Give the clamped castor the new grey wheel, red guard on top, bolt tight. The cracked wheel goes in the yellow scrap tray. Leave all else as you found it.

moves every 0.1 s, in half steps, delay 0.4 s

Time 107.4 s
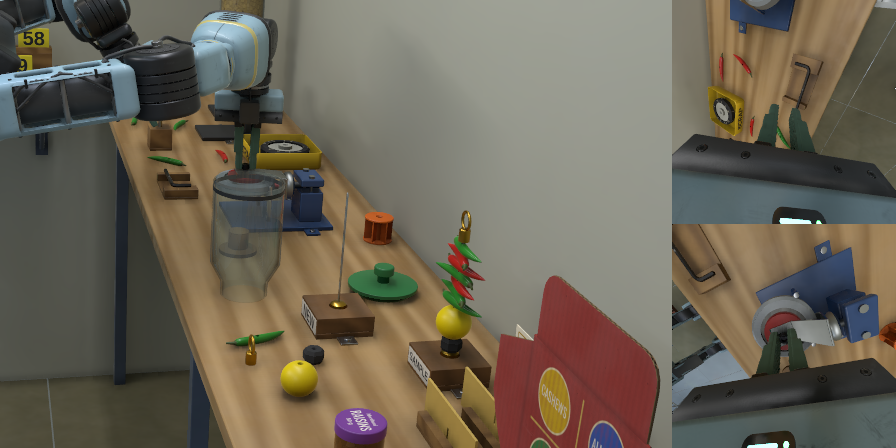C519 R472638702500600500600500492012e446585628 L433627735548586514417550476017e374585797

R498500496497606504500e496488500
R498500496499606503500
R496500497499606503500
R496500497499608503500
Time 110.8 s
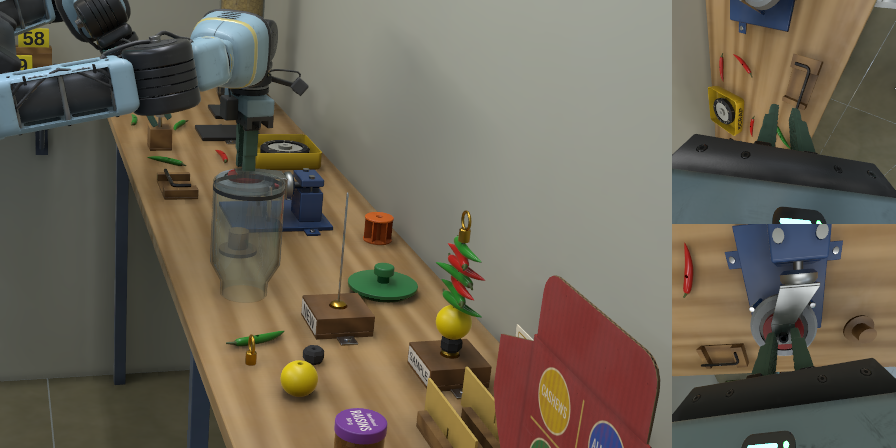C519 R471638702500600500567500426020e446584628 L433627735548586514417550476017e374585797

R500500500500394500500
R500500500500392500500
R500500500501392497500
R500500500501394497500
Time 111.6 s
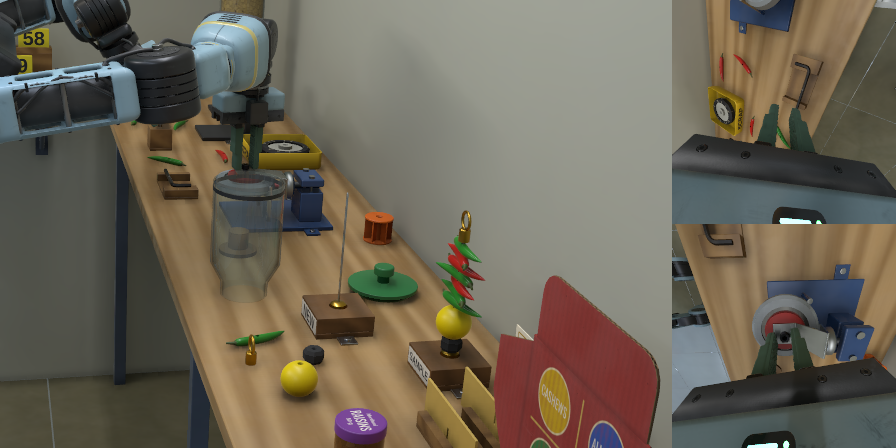C519 R471638701500600500570500571020e447587628 L433627735548586514417550476017e374585797

R500500500499394498500e499498503
R500500500501394497500
R500498500502392499500
R500500500500400500500
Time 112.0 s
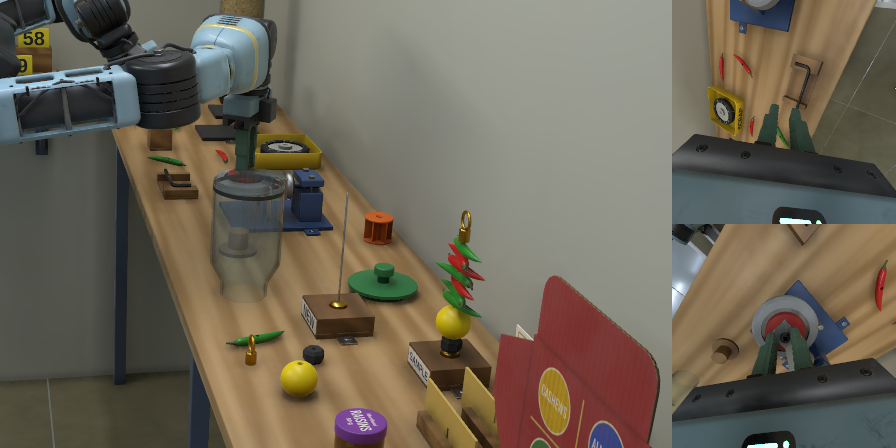C519 R471638702500600500507500600020e447588628 L433627735548586514417550476017e374585797

R500500500499440498500
R500502500500478500500
R500500500500496500500
R500500500500500500490
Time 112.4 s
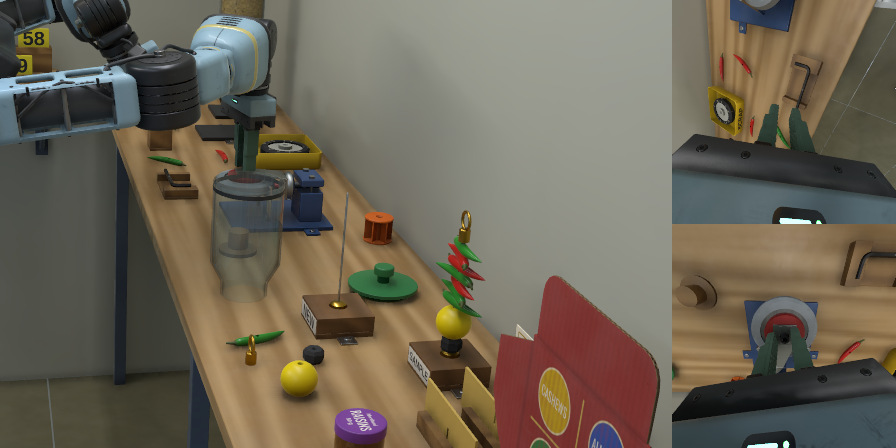C519 R471638701500600500433500574020e447589628 L433627735548586514417550476017e374585797

hold
hold
R500500500500500500497
hold
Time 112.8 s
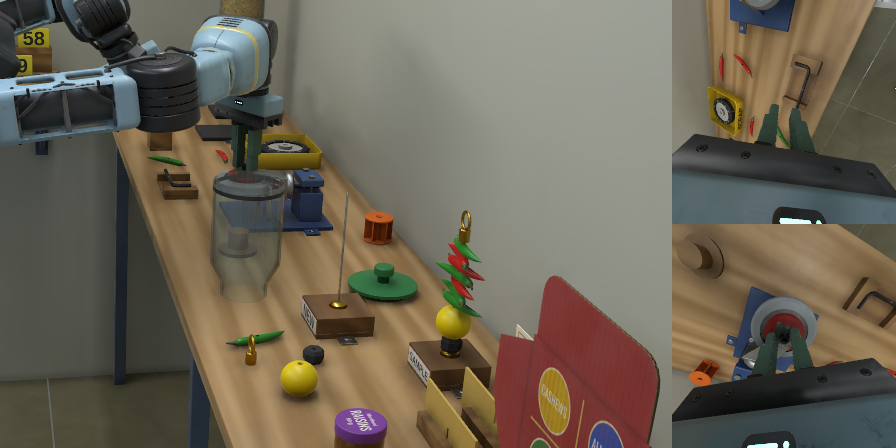C519 R471638702500600500420500560018e447589628 L433627735548586514417550476017e374585797

hold
R500500500500508500500
R500500500500546500500
R500500500500586500500
R500500500499604503500
R502500499499606503500
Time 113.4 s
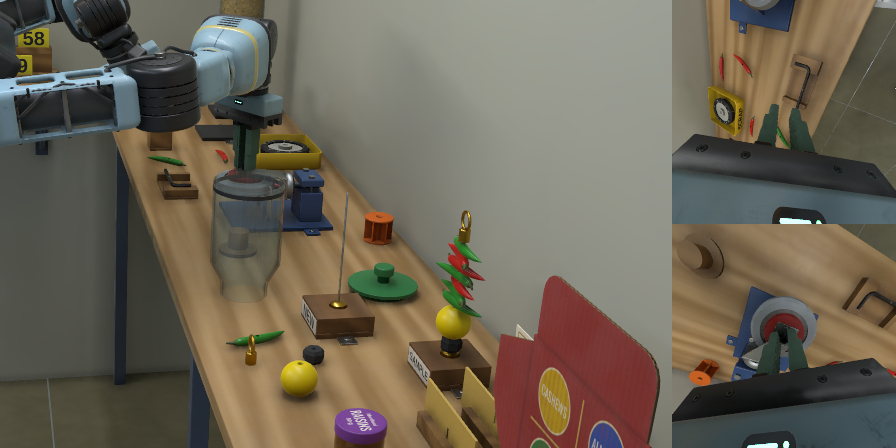C519 R471638702500600500422500562012e447589628 L433627735548586514417550476017e374585797

R502500499500606500500
R502500499500606500500e500488496
R502500499499608503500
R501500497499608503500
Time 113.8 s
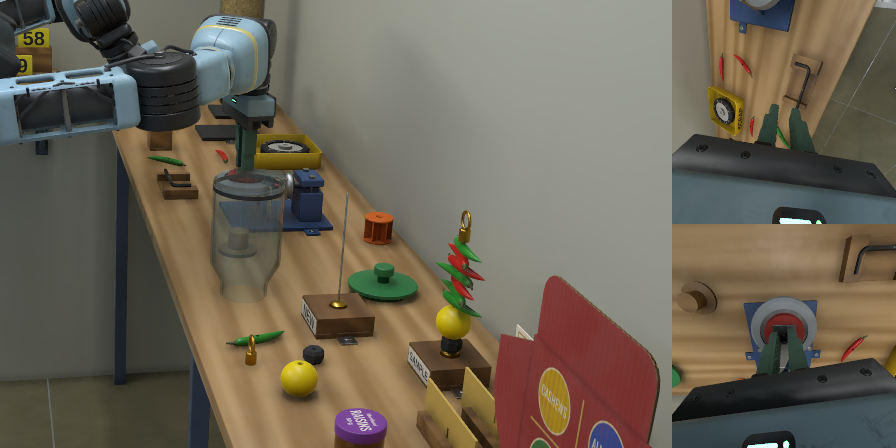C519 R471638702500600500482500598012e447589628 L433627735548586514417550476017e374585797

R501500497500608500500
R501500497498606501500
R500500496499606503500
R500500496498606501500
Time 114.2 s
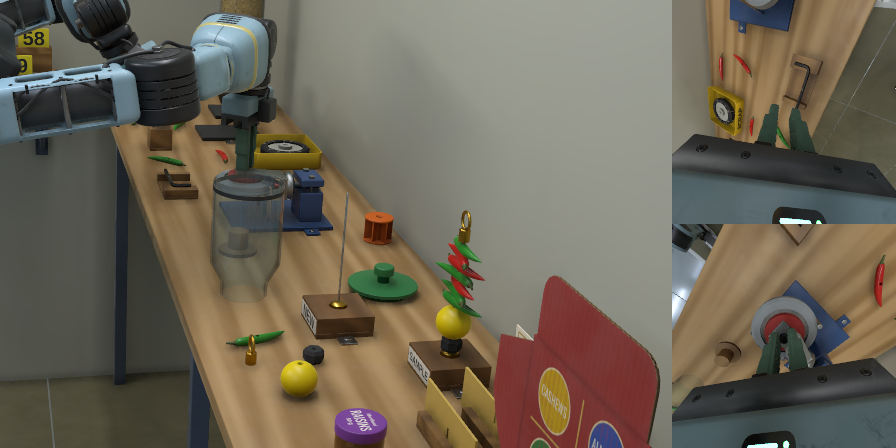C519 R471638702500600500559500581012e447587628 L433627735548586514417550476017e374586797

R500500496498606501500
R500500496499608503500
R498500496499608503500
R498500496499608503500
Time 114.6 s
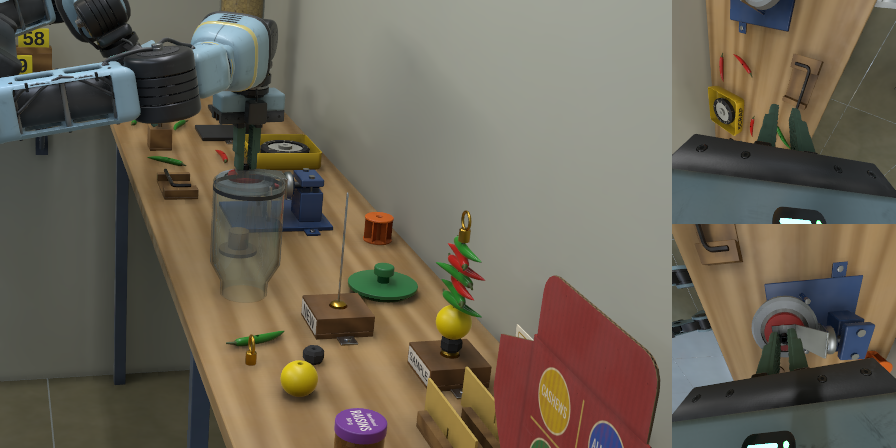C519 R471638702500600501597500523012e446586628 L433627735548586514417550476017e374586797

R498500496497606504500e496488502
R498500496497606504500
R498500496498608501500
R496500497498608501500
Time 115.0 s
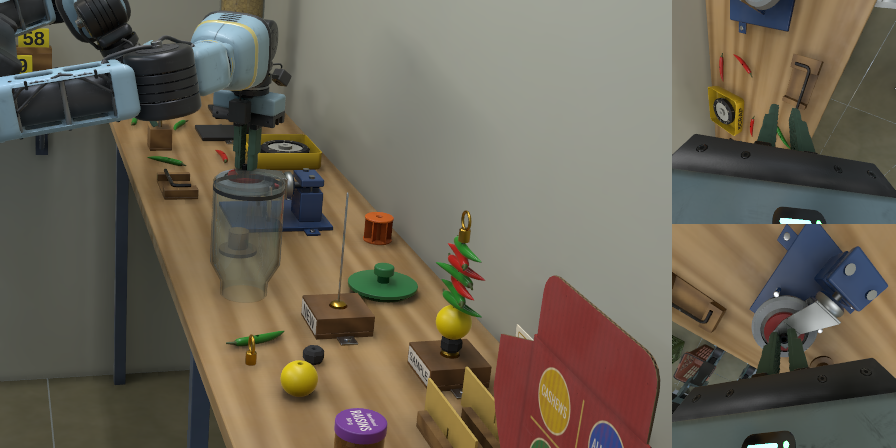C519 R472638702500600501578500437012e446585628 L433627735548586514417550476017e374586797

R496500497499606503500
R496500497499606503500
R497500499499608503500
R497500499499606503500
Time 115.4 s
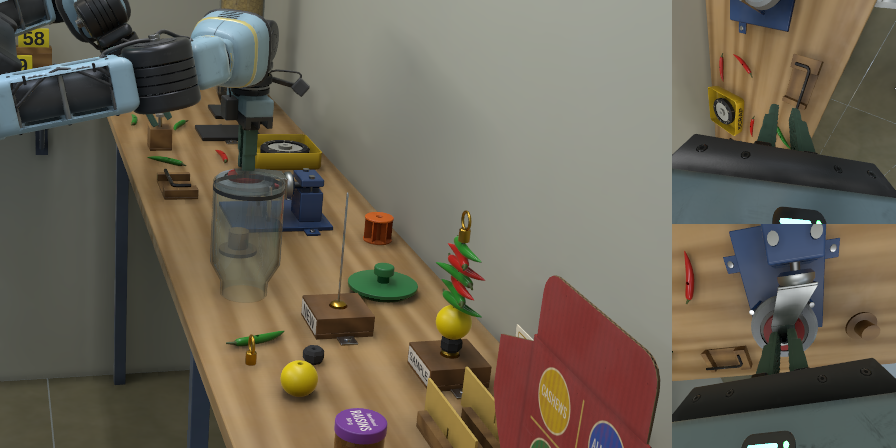C519 R472638702501600500518500402012e446582628 L433627735548586514417550476017e374585797

R497500499499608503500e495484503
R497500499499598503500
R498500501499560503500
R498500501501522502500
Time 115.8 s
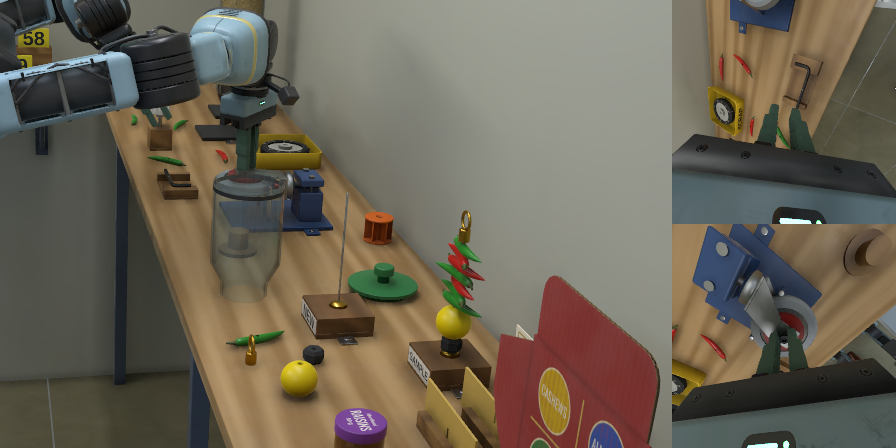C519 R472638702501600500433500426012e445581628 L433627735548586514417550476017e374585797

hold
R498500501500500500500
hold
hold
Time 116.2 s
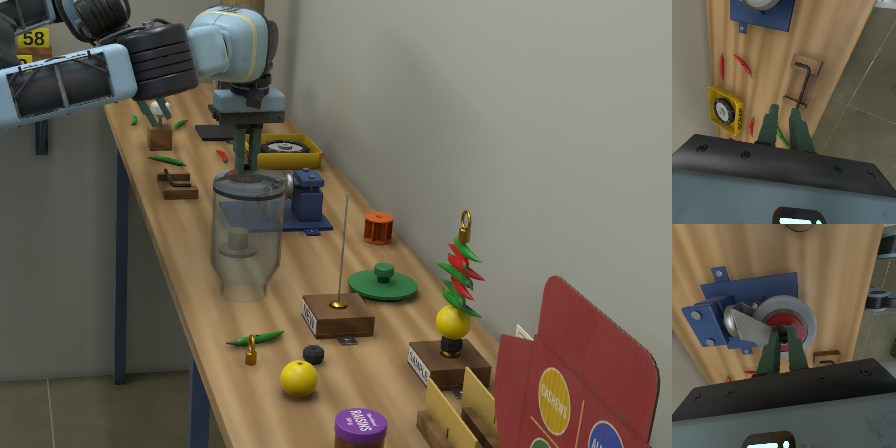C519 R472638701500600500406500465012e445579629 L433627735548586514417550476017e374585797

R498500501500498500508
hold
hold
hold
R500500500500494500500
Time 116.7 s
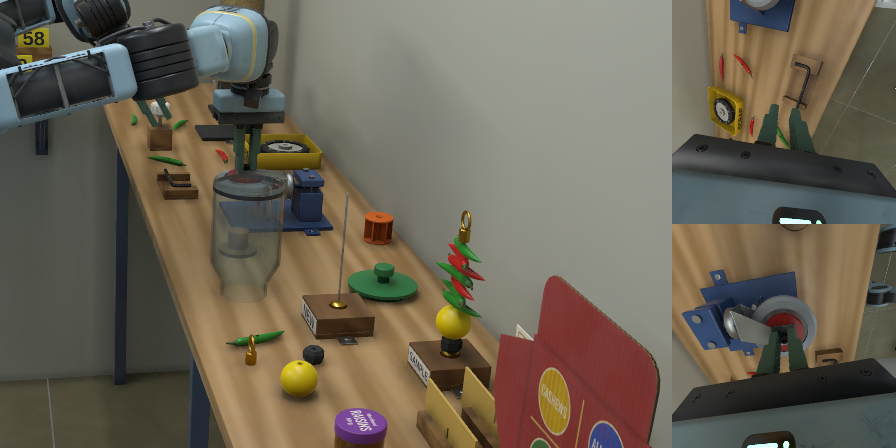C519 R472638701500600500406500465012e445579629 L433627735548586514417550476017e374585797

R500500500500456500500
R500500500500416500500
R502500499501398497500
R502500499501392497500
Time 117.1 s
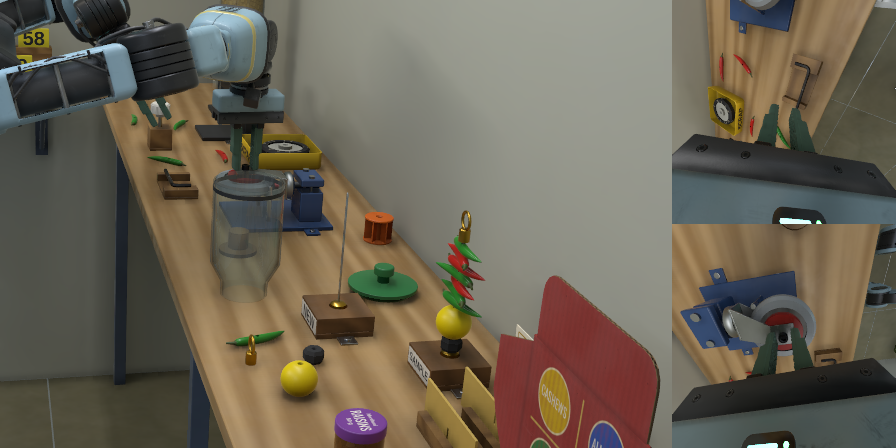C519 R471638702500600500407500464020e445579629 L433627735548586514417550476017e374585797

R500500500499392498500
R500500500499394498500
R500500500499392498500
R500500500500392500500
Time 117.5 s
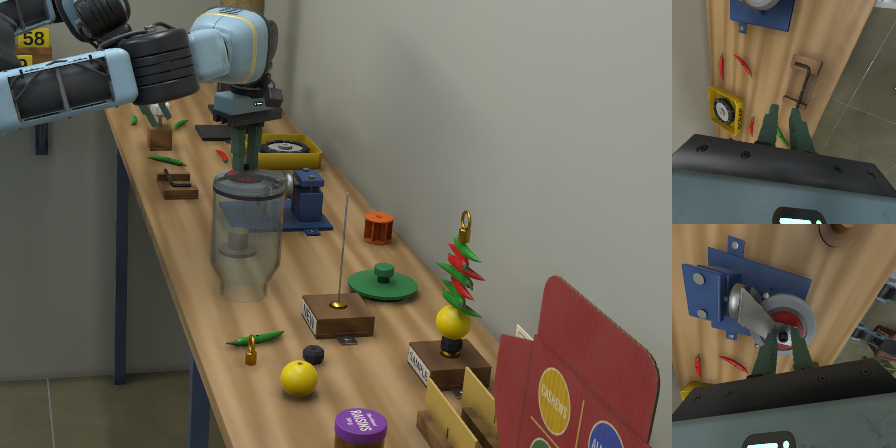C519 R471638702500600500454500411020e445581628 L433627735548586514417550476017e374585797

R500500500502392499500
R500500500502394499500e501500497
R501502497499394498500
R500500500499394498500
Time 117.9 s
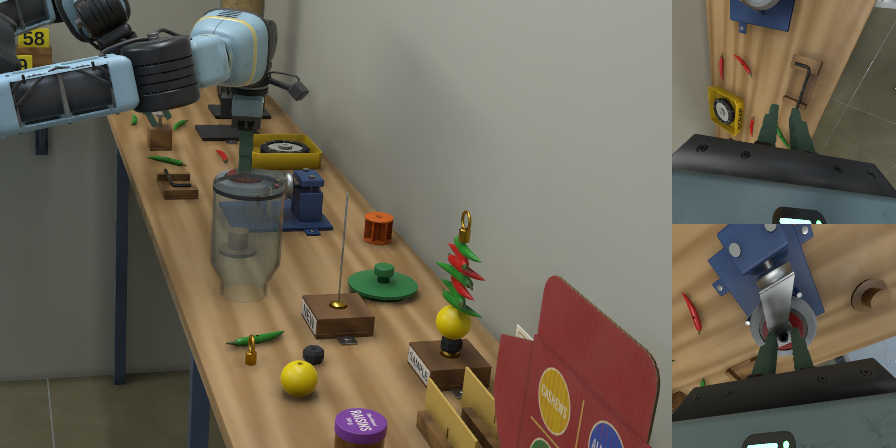C519 R471638702500600499524499403020e446584629 L433627735548586514417550476017e374585797

R500502500500394500500
R500500500502394499500
R500500500502392499500
R500500500501392497500
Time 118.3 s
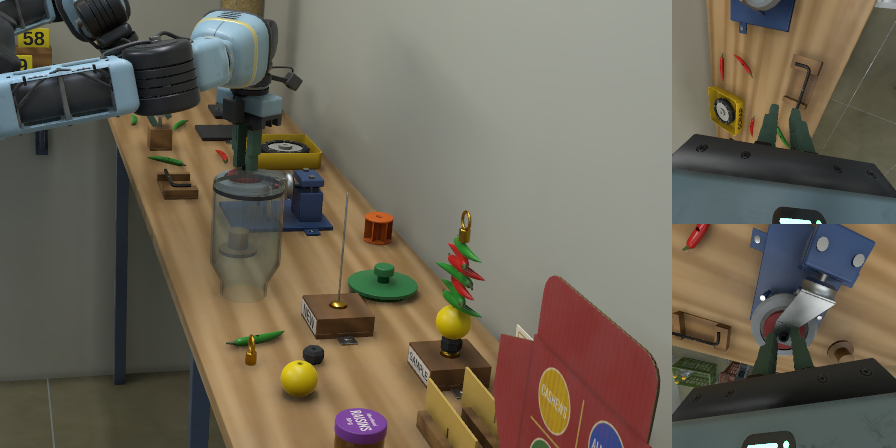C519 R471638702500600499591500459020e446584628 L433627735548586514417550476017e374585797

R500500500501392497500
R500500500499392498500
R500500500499394498500
R500500500500394500500
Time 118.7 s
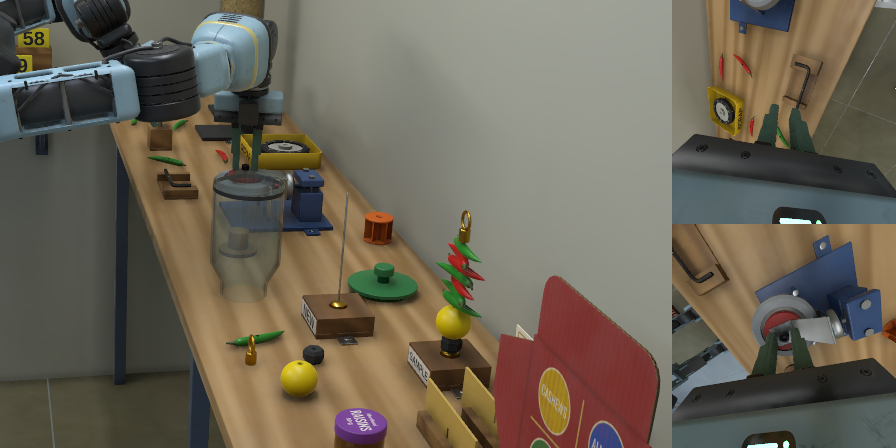C519 R471638702500600500593500538020e447586628 L433627735548586514417550476017e374585797

R500500500500394500500
R500500500500392500500
R500500500501392497500
R500500500501392497500
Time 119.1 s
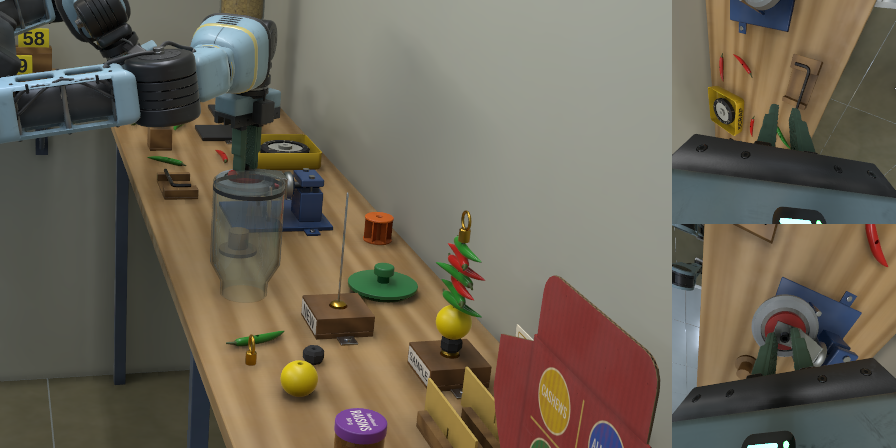C519 R471638702500600500546500589020e447588628 L433627735548586514417550476017e374585797

R500500500499394498500e499496503
R500500500500400500500
R500500500500436500500
hold
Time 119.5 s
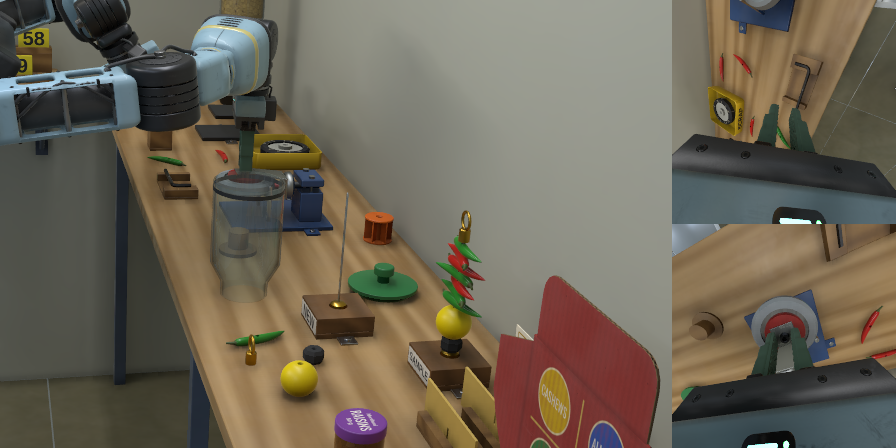C519 R471638702500600500467500594020e447589628 L433627735548586514417550476017e374585797

hold
R500500500500500500490
hold
hold
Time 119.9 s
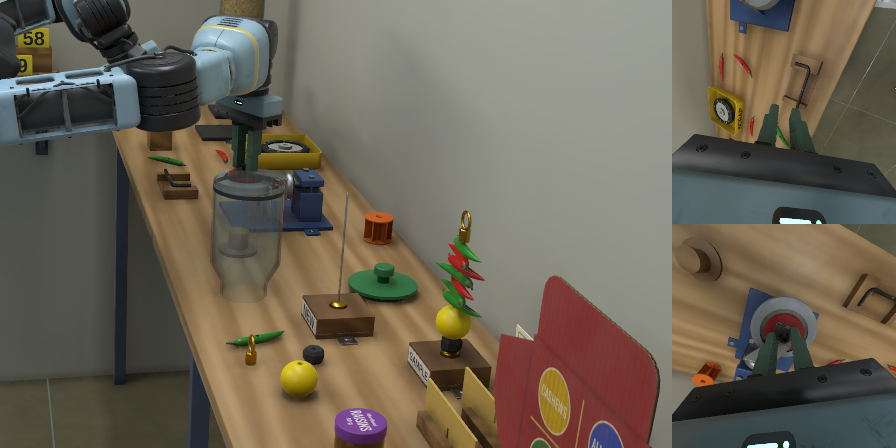C519 R471638702500600500420500560020e447589628 L433627735548586514417550476017e374585797

R500500500500502500497
hold
hold
R500500500500506500500
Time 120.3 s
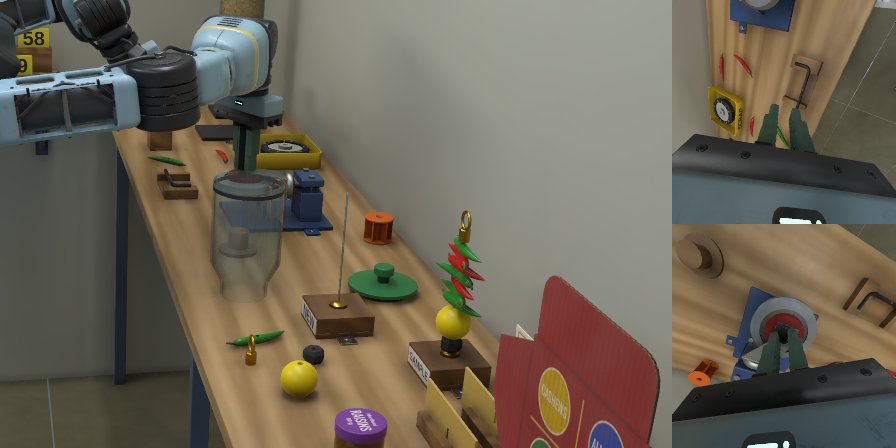C519 R471638702500600500420500560012e447589628 L433627735548586514417550476017e374585797

R500500500500544500500
R500500500500586500500
R500500500500604500500
R502500499499606503500
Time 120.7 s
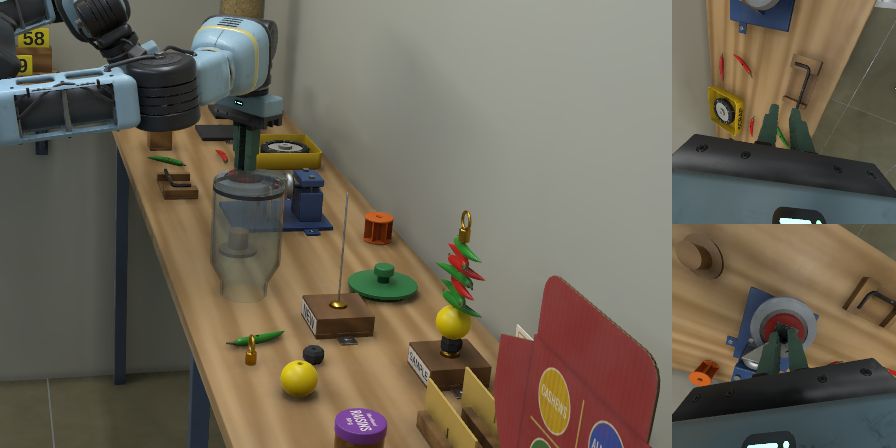C519 R471638702500600500421500561012e447589628 L433627735548586514417550476017e374585797

R502500499499606503500
R502500499500608500500
R501500497500608500500
R501500497499608503500
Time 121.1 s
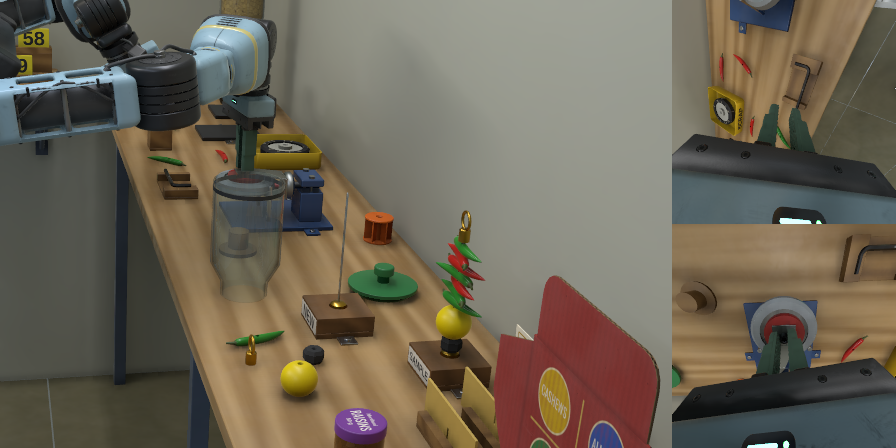C519 R471638702500600500472500596012e447588628 L433627735548586514417550476017e374585797

R501500497499608503500e499490498
R501500497498608501500
R501500497498606501500
R500500496498608501500
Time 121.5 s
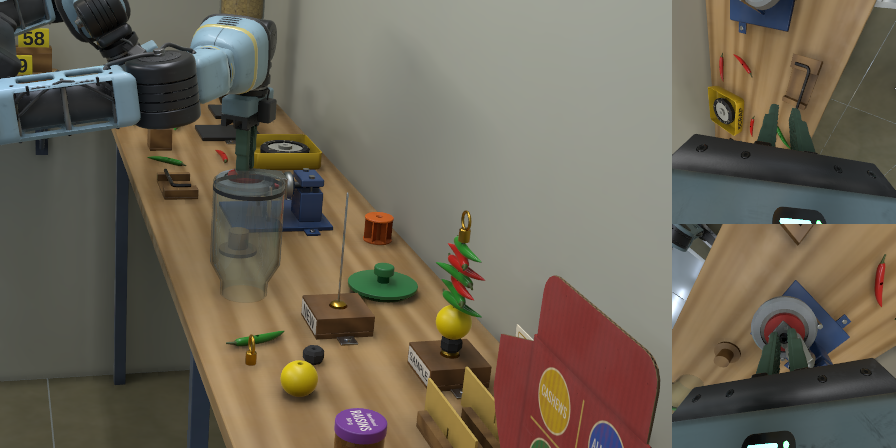C519 R471638702500600500559500581012e447588628 L433627735548586514417550476017e374585797

R500500496498608501500
R500500496499602503500
R498500496499576503500
R498500496498550501500
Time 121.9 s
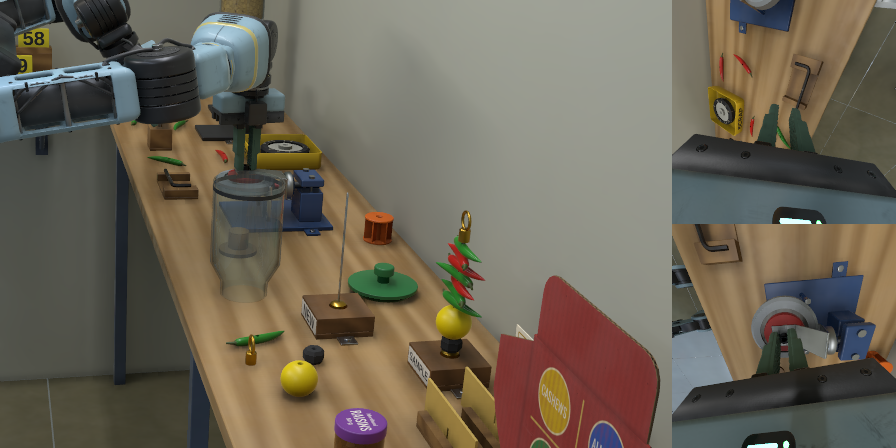C519 R471638702500600500597500523012e446586628 L433627735548586514417550476017e374585797

R498500496498538501500
R498500496498536501500
R498500496498536501500
R498500496498540501500
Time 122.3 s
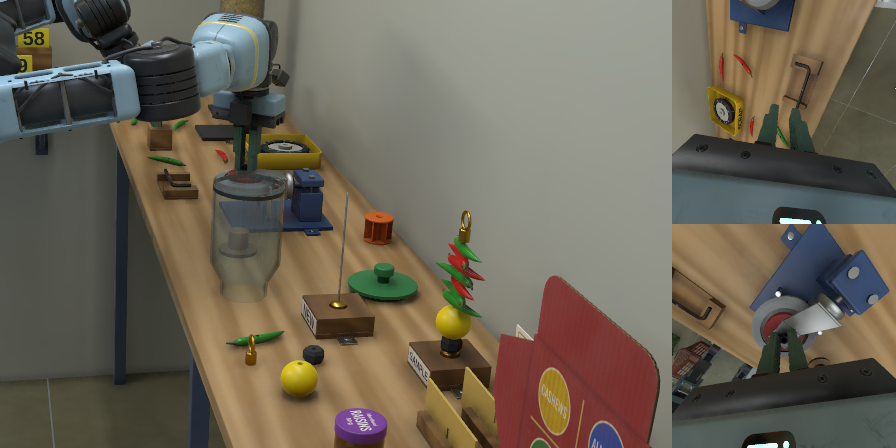C519 R472638702500600500591500459012e446585628 L433627735548586514417550476017e374585797

R498500496499564503500e498490501
R498500496499590503500
R498500496499604503500
R496500497499608503500
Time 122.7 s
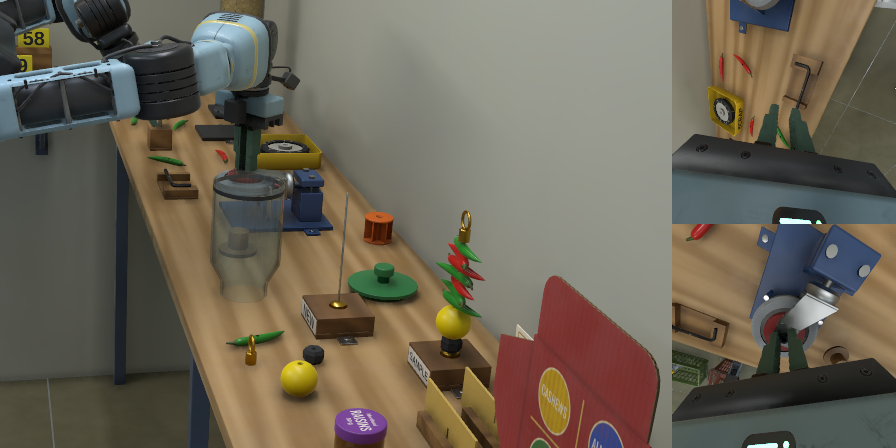C519 R472638702501600500573500432012e446585628 L433627735548586514417550476017e374585797

R496500497499606503500
R496500497499606503500
R497500499499606503500
R497500499499608503500
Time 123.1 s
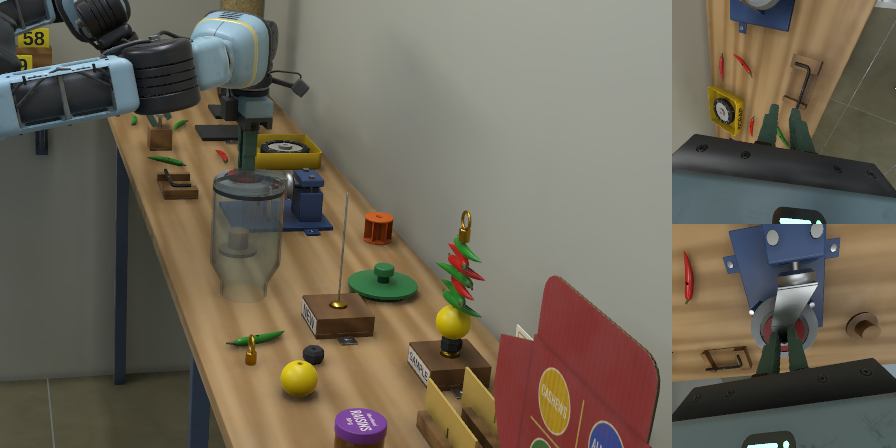C519 R472638702500600500518500402012e446583628 L433627735548586514417550476017e374585797

R497500499499608503500
R497500499499600503500e495482507
R498500501499560503500
R498500501499522503500
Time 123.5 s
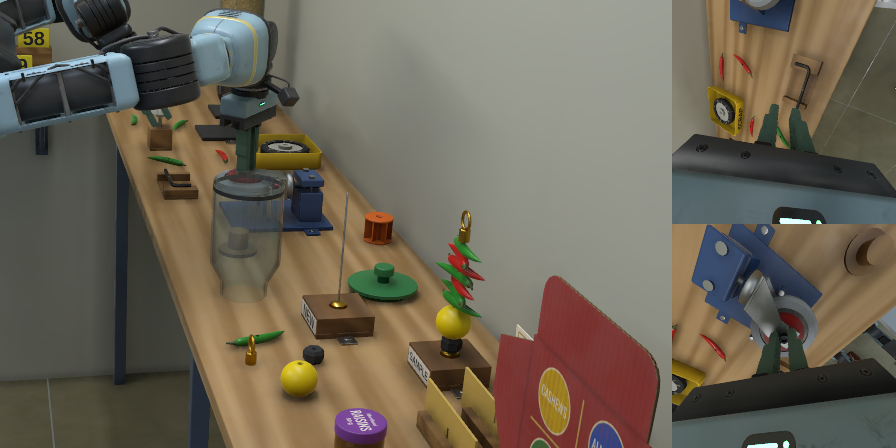C519 R472639702501600500433501425012e446581628 L433627735548586514417550476017e374585797

hold
R498500501500500500500
hold
hold
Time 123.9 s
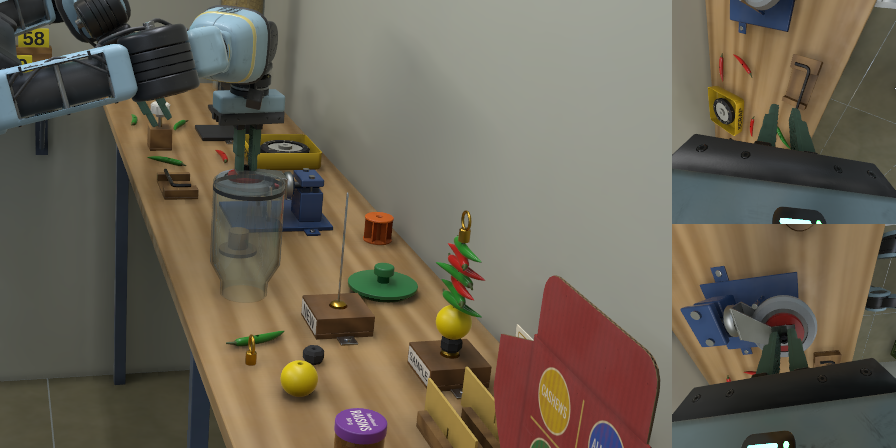C519 R472639701500600500407500464012e445579629 L433627735548586514417550476017e374585797

R498500501500498500508
hold
hold
hold
